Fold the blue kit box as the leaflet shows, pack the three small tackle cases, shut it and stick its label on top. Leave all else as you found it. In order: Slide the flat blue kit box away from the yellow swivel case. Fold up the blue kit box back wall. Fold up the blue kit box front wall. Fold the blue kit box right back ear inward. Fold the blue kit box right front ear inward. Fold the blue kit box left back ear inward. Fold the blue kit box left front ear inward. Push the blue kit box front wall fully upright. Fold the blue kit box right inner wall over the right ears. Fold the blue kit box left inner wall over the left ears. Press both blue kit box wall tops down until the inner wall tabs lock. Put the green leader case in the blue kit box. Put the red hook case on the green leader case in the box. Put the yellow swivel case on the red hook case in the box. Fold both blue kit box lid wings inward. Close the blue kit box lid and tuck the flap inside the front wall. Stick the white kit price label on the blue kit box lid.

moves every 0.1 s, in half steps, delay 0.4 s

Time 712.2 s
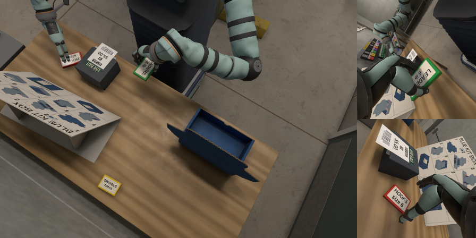C572 R397696383488599495535500406081t513489603i518589604m504590606e384679473 L479681357492599488584500446050t512491604i518429605m503429605e564671351

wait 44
Lt503480497m501508498
hold
hold
hold
hold
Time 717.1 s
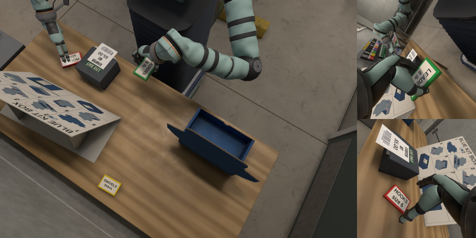C572 R397696383488599495535500406081t513489603i518589604m504590606e384679473 L479681357492599488584500446050t512491604i518429605m503429605e564671351

hold
hold
Lt500480497m500507499
hold
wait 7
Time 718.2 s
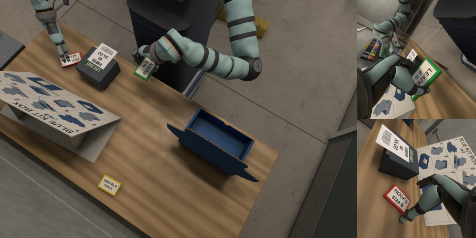C572 R397696383488599495535500406081t513489603i518589604m504590606e384679473 L479681357492599488584500446050t514491605i518429605m504429605e564671351

Lt499480497
hold
hold
hold
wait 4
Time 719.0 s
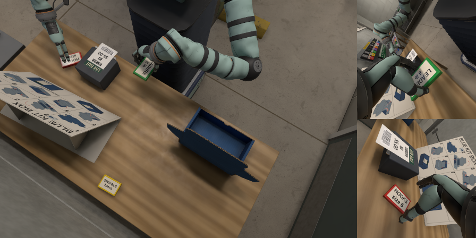C572 R397696383488599495535500406081t513489603i518589604m504590606e384679473 L479681357492599488584500446050t512491604i518429605m504429605e564671351

hold
hold
hold
hold
hold
hold
hold
hold
hold
hold
hold
hold
hold
hold
Lt502480497
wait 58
Lt500480497
hold
hold
hold
hold
hold
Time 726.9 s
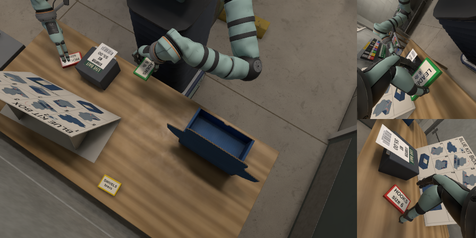C572 R397696383488599495535500406081t513489603i518589604m504590606e384679473 L479681357492599488584500446050t513491604i518429605m504429605e564671351

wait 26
Lt502480497
hold
hold
hold
hold
hold
hold
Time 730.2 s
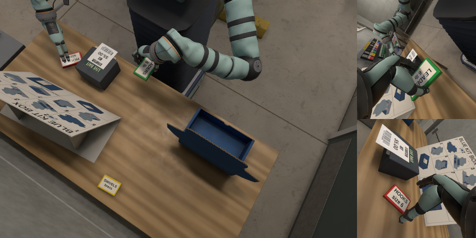C572 R397696383488599495535500406081t513489603i518589604m504590606e384679473 L479681357492599488584500446050t513491604i518429605m504429605e564671351

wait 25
Lt500480497m500507500
hold
hold
hold
hold
hold
hold
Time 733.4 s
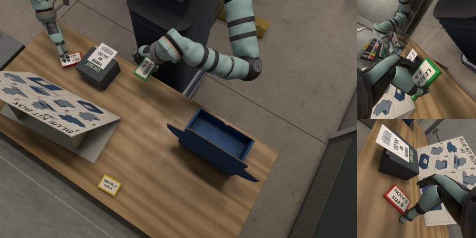C572 R397696383488599495535500406081t513489603i518589604m504590606e384679473 L479681357492599488584500446050t513491604i518429605m503429606e564671351

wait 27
Lt502480497m500507498
hold
hold
hold
hold
hold
hold
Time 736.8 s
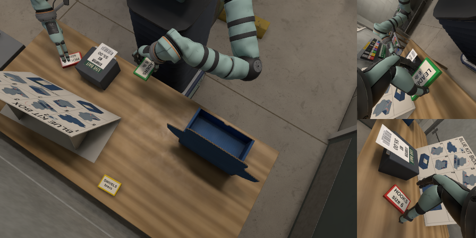C572 R397696383488599495535500406081t513489603i518589604m504590606e384679473 L479681357492599488584500446050t513491604i518429605m503429605e564671351

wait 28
Lt500480497
hold
hold
hold
hold
hold
hold
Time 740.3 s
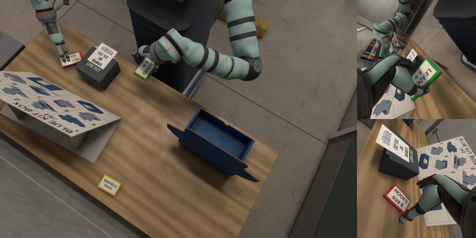C572 R397696383488599495535500406081t513489603i518589604m504590606e384679473 L479681357492599488584500446050t513491604i518429605m503429605e564671351

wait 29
Lt502480497m500507500
hold
hold
hold
hold
hold
hold
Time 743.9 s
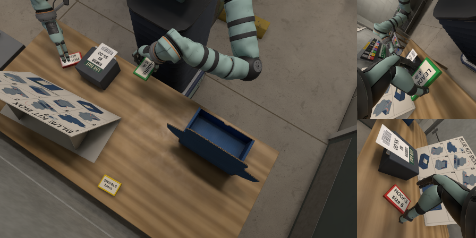C572 R397696383488599495535500406081t513489603i518589604m504590606e384679473 L479681357492599488584500446050t513491604i518429605m503429606e564671351

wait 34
Lt500480497m501507499
hold
hold
hold
hold
hold
hold
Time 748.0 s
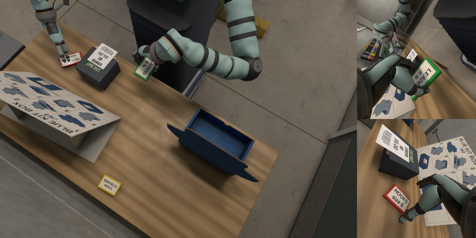C572 R397696383488599495535500406081t513489603i518589604m504590606e384679473 L479681357492599488584500446050t513491604i518429605m504429606e564671351

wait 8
Lt502480497
hold
hold
hold
hold
hold
hold
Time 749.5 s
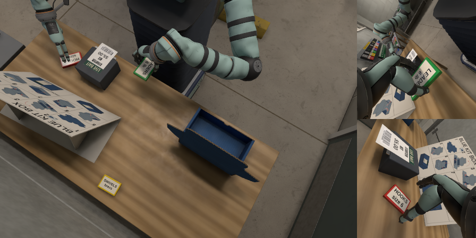C572 R397696383488599495535500406081t513489603i518589604m504590606e384679473 L479681357492599488584500446050t513491604i518429605m504429606e564671351

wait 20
Lt502480497m499508498
hold
hold
hold
hold
hold
hold
